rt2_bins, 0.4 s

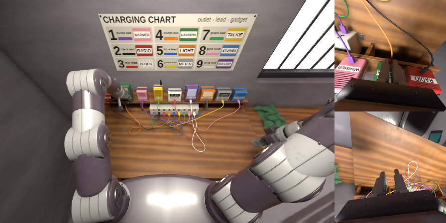R 294 -419 1028, 23 21 -95, -48 87 7, 25. L 610 265 959, 38 0 -92, 0 100 0, 12. Base. Head 0 52. Camera 14 -1 1619, 62 0 -79, 0 -100 0

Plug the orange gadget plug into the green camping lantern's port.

0 128 128 128 128 128 128 188 129 128 128 128 128 128 254 128 128 128 128 128
